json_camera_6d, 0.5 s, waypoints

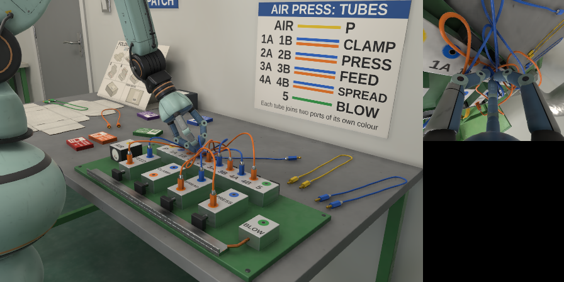R -37 9 967, 52 85 -3, 70 -45 -56, 7, tips 0 -15 147, 9 4 141, -9 4 142. Base. Camera 406, 0 -94 -34
{"arm": {"position": [-0.037, 0.009, 0.967], "rotation": [0.490, -0.273, 0.828, 0.697, -0.447, -0.560], "gripper": 0.007, "thumb": [0.000, -0.015, 0.147], "index": [0.009, 0.004, 0.141], "middle": [-0.009, 0.004, 0.142]}, "base": [0.000, 0.000, 0.000]}

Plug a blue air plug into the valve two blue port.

{"arm": {"position": [-0.036, 0.024, 0.971], "rotation": [0.490, -0.271, 0.828, 0.700, -0.444, -0.559], "gripper": 0.000, "thumb": [0.000, -0.015, 0.146], "index": [-0.004, -0.002, 0.133], "middle": [0.005, -0.001, 0.134]}, "base": [0.000, 0.000, -0.001]}
